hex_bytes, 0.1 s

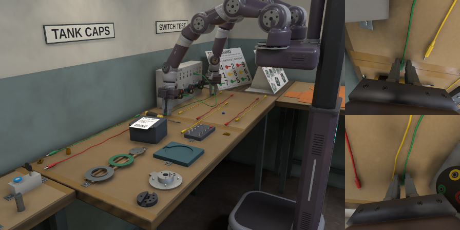R 246 454 1737, 2 98 18, -99 -1 14, 18. L -37 454 1369, -9 98 -15, 85 0 -53, 18. Base. Camera 468, -1 32 95, 100 2 0

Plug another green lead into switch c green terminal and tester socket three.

800800800800800800CFF800800800800800800D03800800800
